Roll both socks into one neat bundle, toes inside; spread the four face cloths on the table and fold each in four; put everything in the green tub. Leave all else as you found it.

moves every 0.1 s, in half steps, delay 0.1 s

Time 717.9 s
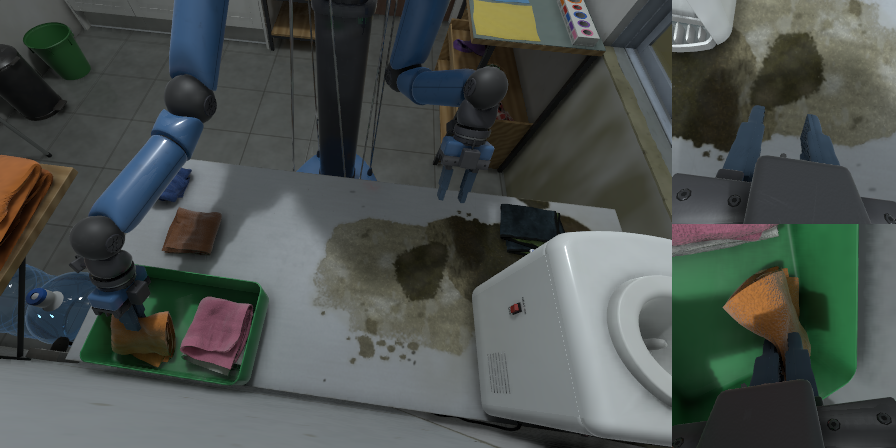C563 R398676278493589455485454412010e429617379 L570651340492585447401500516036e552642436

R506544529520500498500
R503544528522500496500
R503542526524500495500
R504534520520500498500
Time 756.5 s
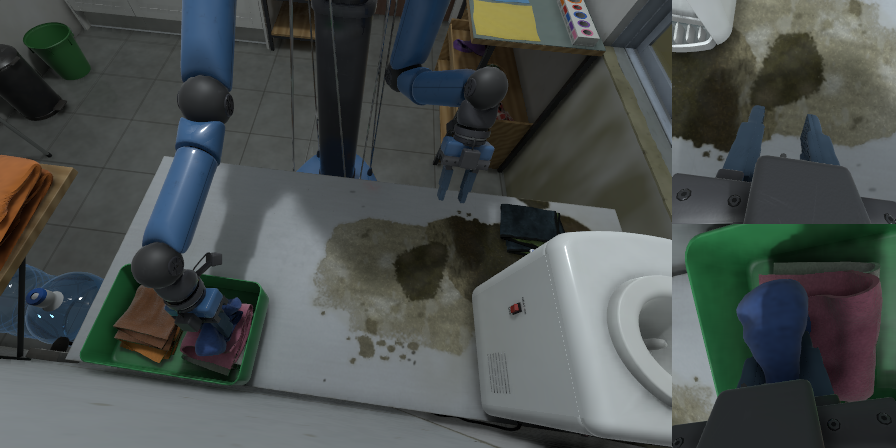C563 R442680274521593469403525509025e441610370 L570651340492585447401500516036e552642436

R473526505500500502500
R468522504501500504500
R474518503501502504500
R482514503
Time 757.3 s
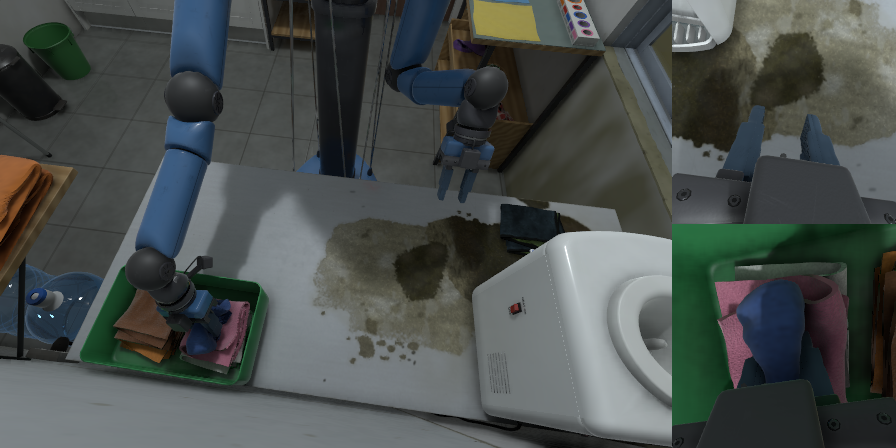C563 R434686275518593469403522510026e437606367 L570651340492585447401500516036e552642436

hold
hold
R500500500501502504540
R500498500502502508540
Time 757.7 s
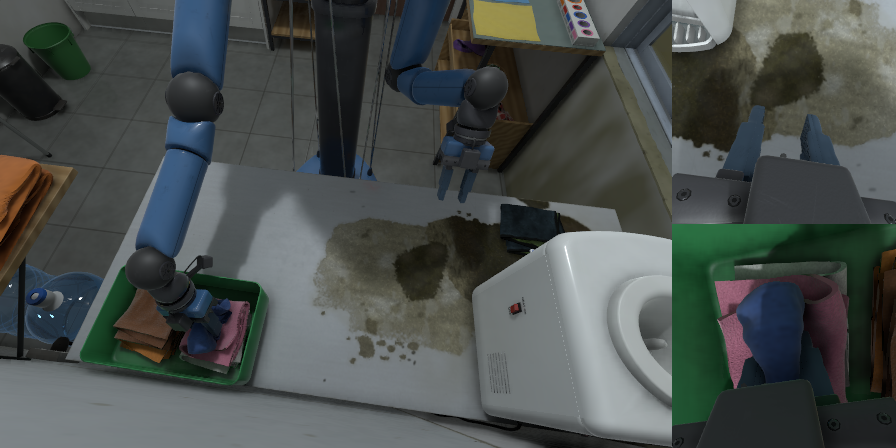C563 R434686275518594469403522510026e437607368 L570651340492585447401500516036e552642436

R500498500502502510540
R500498500502502508540
R500498500502502508540
R500498500502502510535
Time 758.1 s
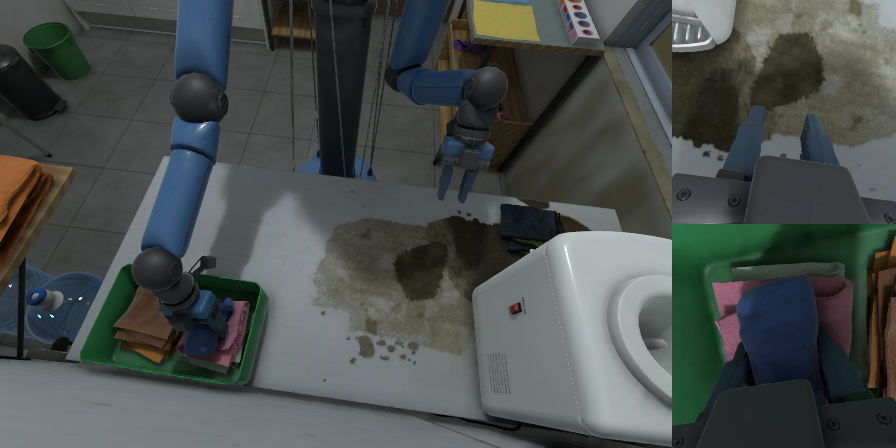C563 R434686275511595470402515512064e439608368 L570651340492585447401500516036e552642436

R500496500502502510500
R500496500502504508500
R500496500500504508500
R502498500500502508500
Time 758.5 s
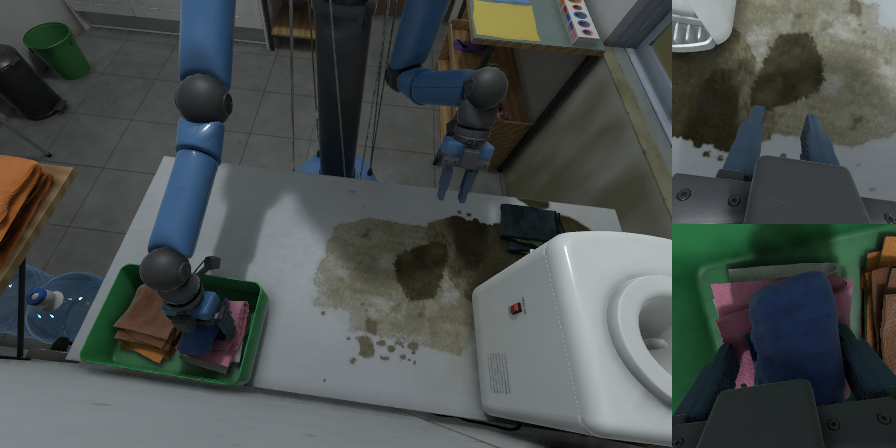C563 R434685275503596471401508515092e441609369 L570651340492585447401500516036e552642436

R500498502501500506500
hold
hold
R500500500
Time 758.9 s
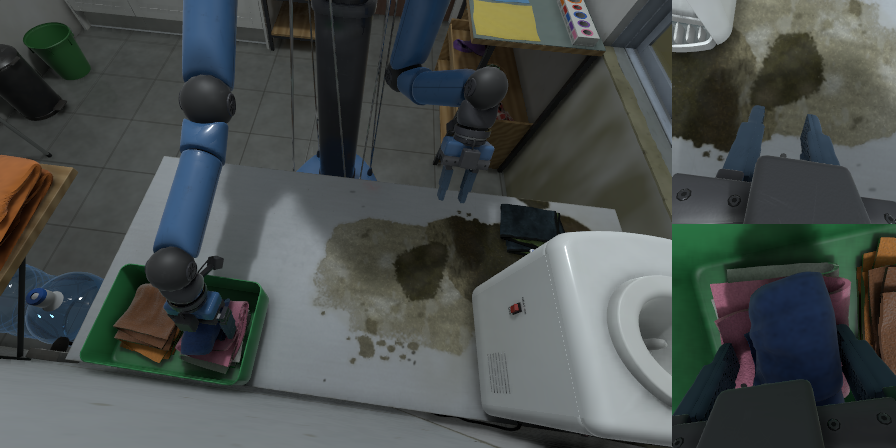C563 R434685275500596472401505515092e442609369 L570651340492585447401500516036e552642436

hold
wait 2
R504498499
R508498498
R514496497500500502500
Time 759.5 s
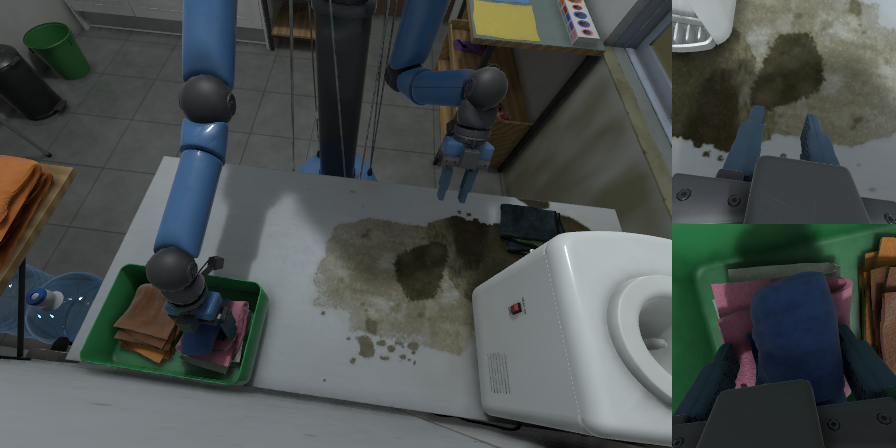C563 R435685275501596472401505515092e443609369 L570651340492585447401500516036e552642436

R516494497
R516496499500502502500
R510498500
R504498499
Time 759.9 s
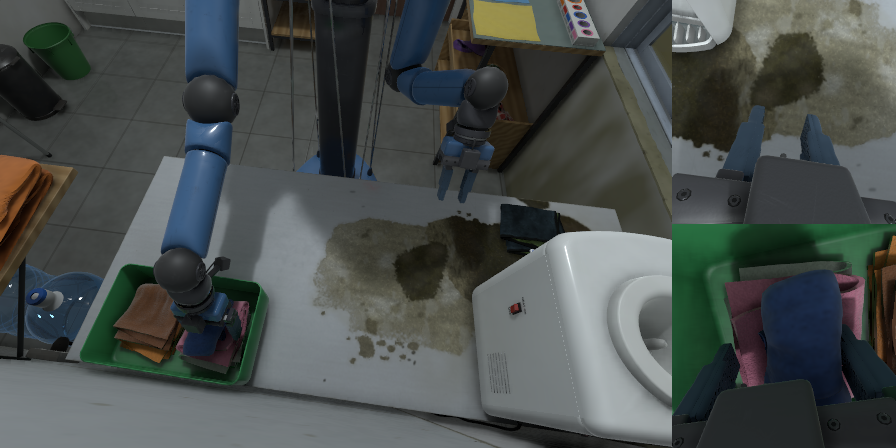C563 R438684274499596472401503516092e444609368 L570651340492585447401500516036e552642436

hold
R500500500
hold
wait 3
R500492502
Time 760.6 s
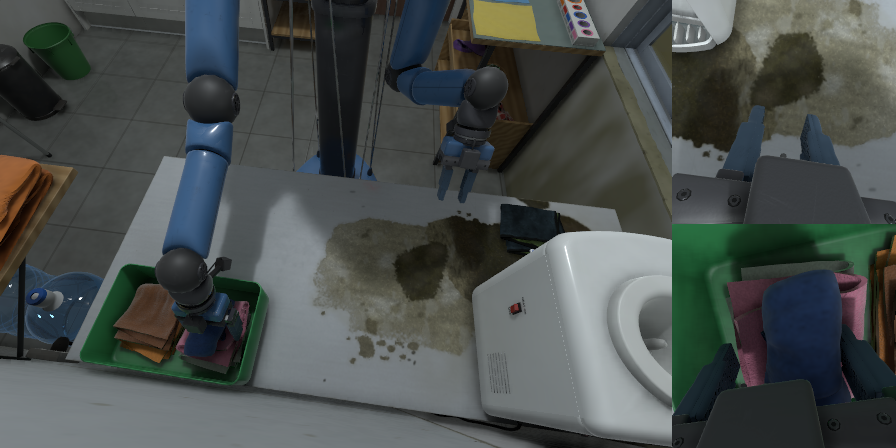C563 R438684274499596472401503516092e445608368 L570651340492585447401500516036e552642436

R500482502
R500474502
R501468504
R501466506
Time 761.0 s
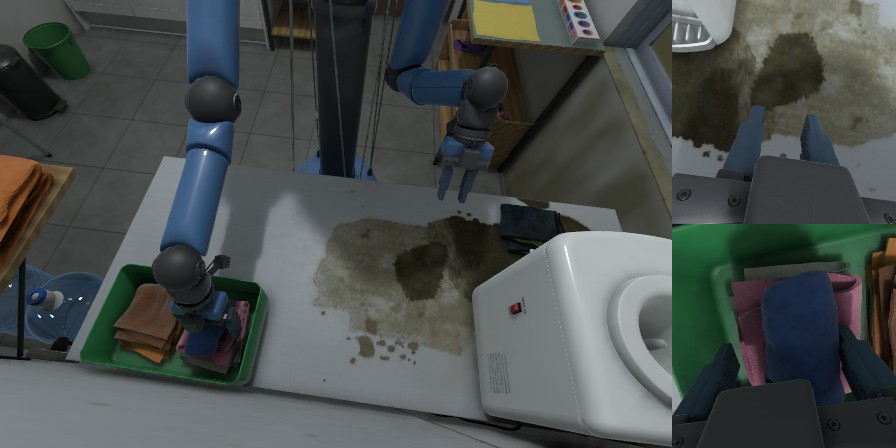C563 R438681274499596472401503516092e445610370 L570651340492585447401500516036e552642436

R502464508
R500466510498500500500
R500468510
R500466510498500500500
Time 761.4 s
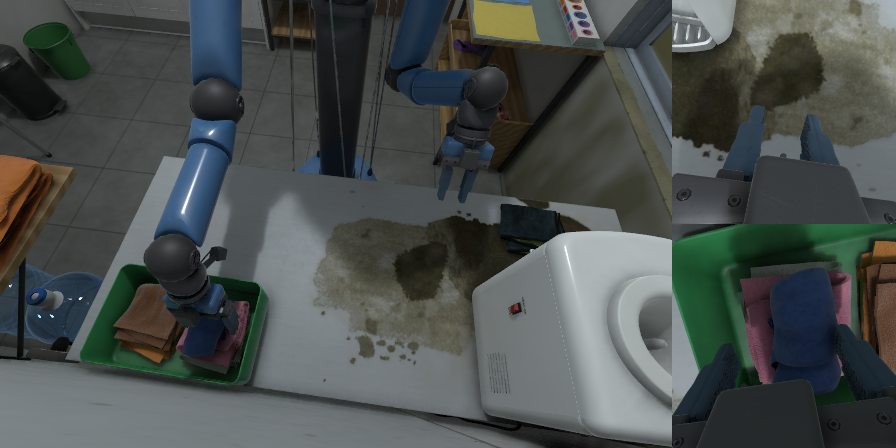C563 R438673276499596471401503516092e445614373 L570651340492585447401500516036e552642436

R500466512498500500500
R500468512498500500500
R500468512498500500500
R502474510
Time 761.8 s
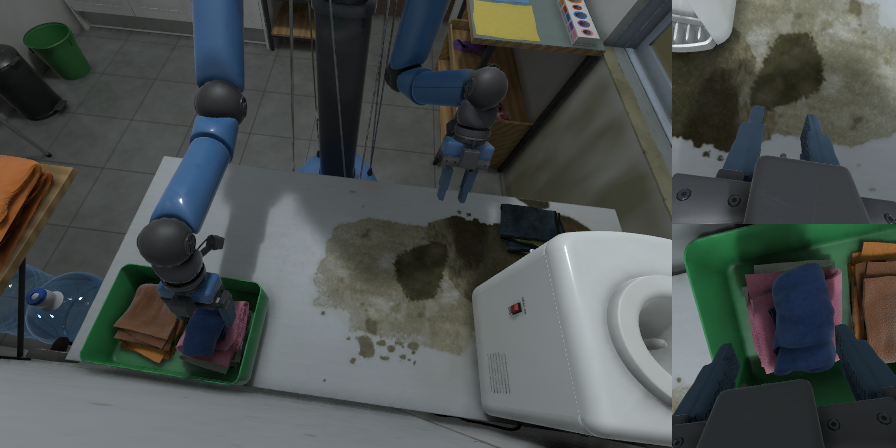C563 R438666279498595470401503516092e445617376 L570651340492585447401500516036e552642436

R501482506
R500490502
hold
hold
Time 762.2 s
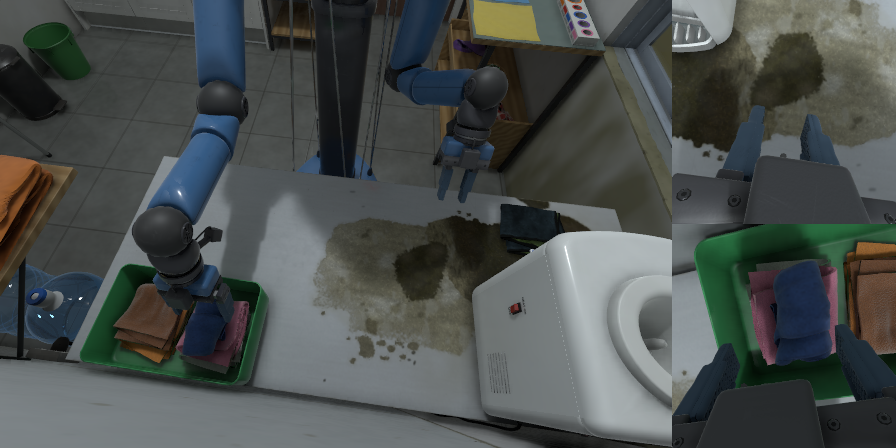C563 R438662280498595469401503516092e445618377 L570651340492585447401500516036e552642436

hold
R502494520496500501500
R504488542
R505482564495500503500
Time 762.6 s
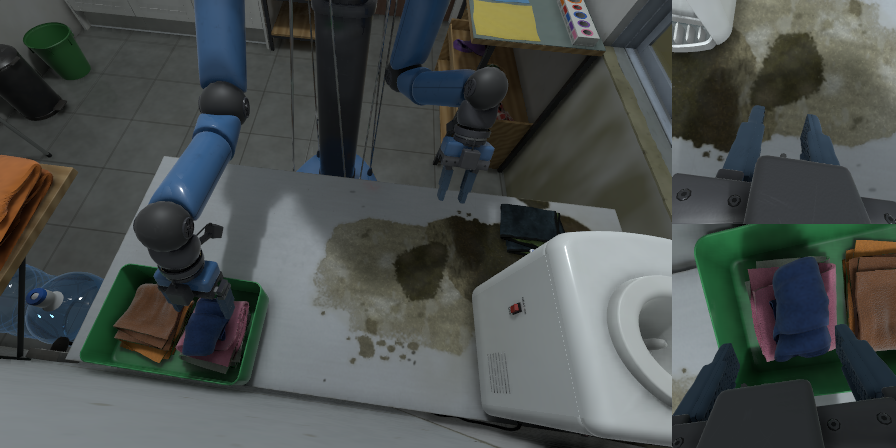C563 R438661283498595468401503516092e446620379 L570651340492585448401500516036e552642436

R505474578491500504500
R507474586491502504500
R509476588493502505500
R509482588493500505500
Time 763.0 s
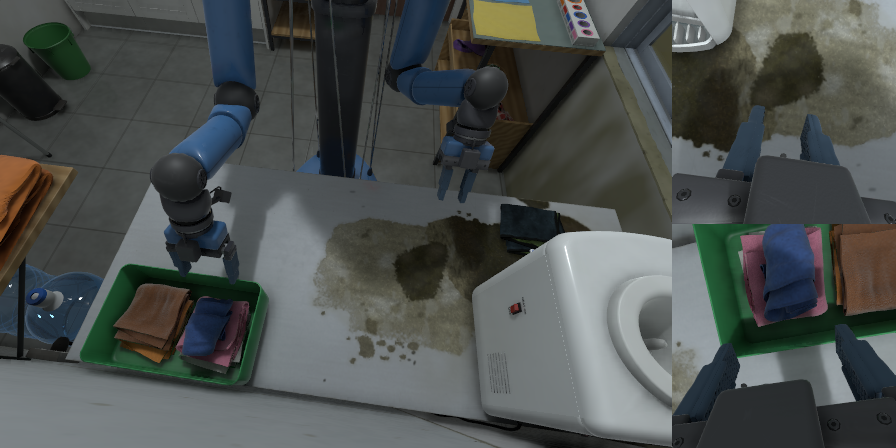C563 R440656300495592462401501516092e447631394 L570651340492585447401500516036e552642436

R507488588493500504500
R508492590494500501500
R508496590494500501500
R508500592494500501500
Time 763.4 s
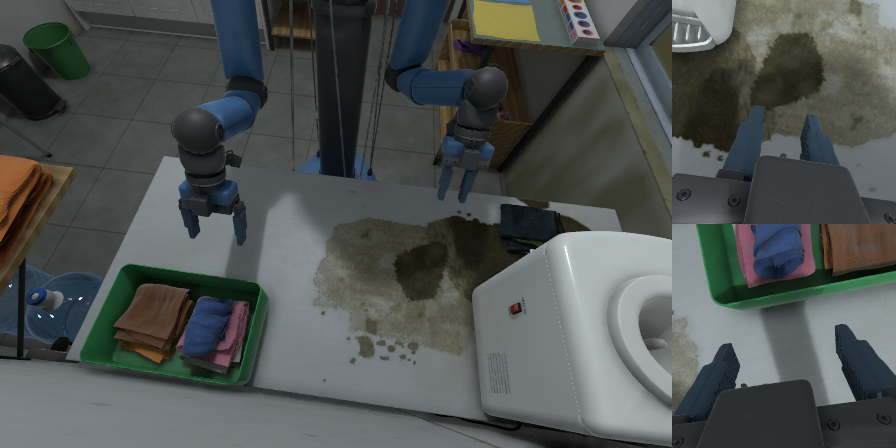C563 R442653320493590457401500516092e449639412 L570651340492585447401500516036e552642436

R508500592494500501500
R510500590494500501500
R509502586494500501500
R508502572496500501500
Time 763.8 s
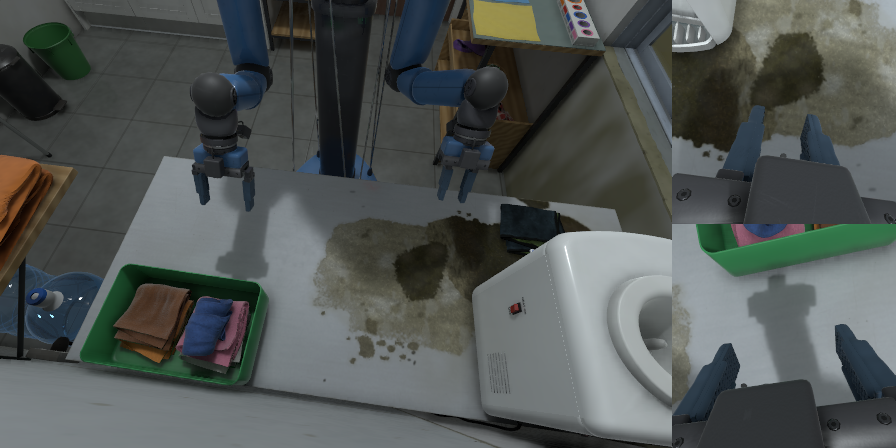C563 R444653340492588452401500516092e450643433 L570651340492585447401500516036e552642436

R504500550496500501500
R501500526
hold
hold
